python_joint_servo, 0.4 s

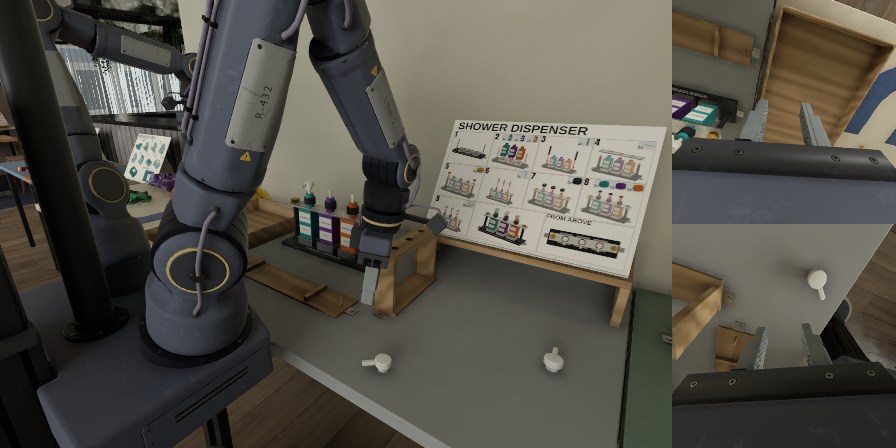R joints 38 9 20 127 -24 46 -117, 300 -299 118, -6 12 -99, -90 -44 0, 41. L joints 20 2 19 104 -21 75 15, 372 297 280, 0 0 -100, -19 98 0, 38. Torso joints 515. Base. Camera -163 -608 444, 72 60 -35, 63 -77 -2
right.servo_j([0.669, 0.154, 0.346, 2.222, -0.412, 0.794, -2.045])
right.gripper.move(0.041)
left.servo_j([0.355, 0.030, 0.332, 1.808, -0.369, 1.310, 0.260])
left.gripper.move(0.038)
torso.move(0.515)
base.move(0.000, 0.000, 0.000)

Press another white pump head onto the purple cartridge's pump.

right.servo_j([0.860, 0.219, 0.216, 2.237, -0.365, 0.649, -2.204])
